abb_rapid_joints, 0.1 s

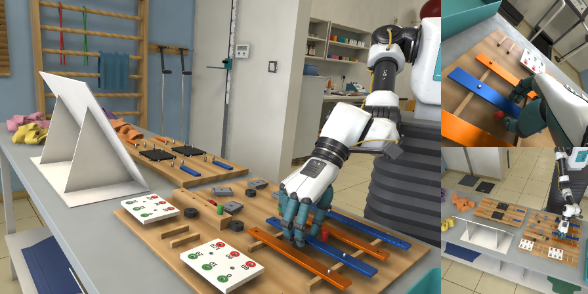R joints 45 -6 55 -20 -64 26, 677 -212 30, 0 0 -100, 94 -34 0, 35, tips 15 22 124, 24 72 125, 6 72 125, -10 40 66, -22 39 59. Torso joints 332. Base. Camera 1225 -93 315, -85 -48 -24, -51 86 7
MoveAbsJ [45.2,-5.8,55.2,-20.0,-63.9,25.8], vmax, fine, tool0;
g_MoveTo 35.0;
Set_thumb [15.2,21.7,124.1];
Set_index [23.8,71.8,125.3];
Set_middle [6.4,71.6,125.1];
Set_ring [-10.1,40.1,66.3];
Set_little [-21.7,39.2,59.3];
Set_torso [331.6];
Set_base [0.0,0.0,0.0];

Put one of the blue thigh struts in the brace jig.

MoveAbsJ [45.2,-5.8,55.2,-20.0,-64.0,25.8], vmax, fine, tool0;
g_MoveTo 26.8;
Set_thumb [15.2,25.7,124.1];
Set_index [23.8,66.8,125.3];
Set_middle [6.4,66.6,125.1];
Set_ring [-10.2,40.8,65.8];
Set_little [-21.1,39.2,59.8];
